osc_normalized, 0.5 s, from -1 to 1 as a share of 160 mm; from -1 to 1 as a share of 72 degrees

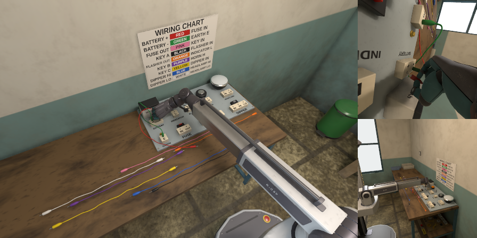R 875 331 65, 70 44 -56, -57 82 -6, 0, tips 18 37 104, 19 56 103, 7 33 70, -8 28 64, -17 31 56. Base. Camera 158 450 841, 61 -23 -76, -39 -92 -3

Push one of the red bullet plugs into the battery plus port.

[-0.027, -0.019, -0.006, 0.018, 0.008, 0.000, 1.00, -0.001, -0.043, 0.025, -0.013, 0.040, 0.028, 0.000, -0.001, 0.041, -0.005, 0.006, 0.028, -0.004, -0.001, 0.030, 0.000, 0.000, 0.000]
